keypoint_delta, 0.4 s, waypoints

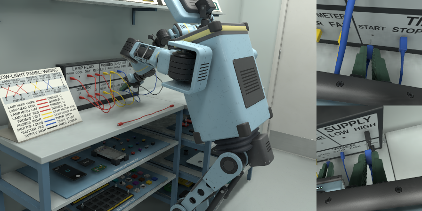R -69 257 1884, -50 78 37, 59 0 81, 11. L -191 404 1766, -70 65 29, 56 26 79, 11. Base. Camera 1338, 1 27 96, 100 -5 0

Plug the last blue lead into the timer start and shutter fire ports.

R500500500506500508494500491 L491498506497500493508506510
